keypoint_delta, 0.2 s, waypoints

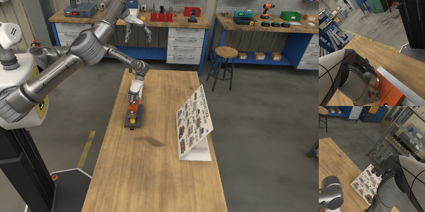R -107 458 1139, 0 100 0, 97 0 24, 104, tips 9 -10 133, 25 112 135, 7 113 135, -11 113 131. L -143 885 1147, -1 100 1, 35 -1 94, 31, tips 15 -28 134, 26 -75 136, 6 -75 136, -11 -46 60. Base. Camera 1031, 2 63 78, 100 -3 0

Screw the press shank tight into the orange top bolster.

R499500500t500500500 L497500500476500510526500489t499504500i500496500m501496499r500503507 B500500500
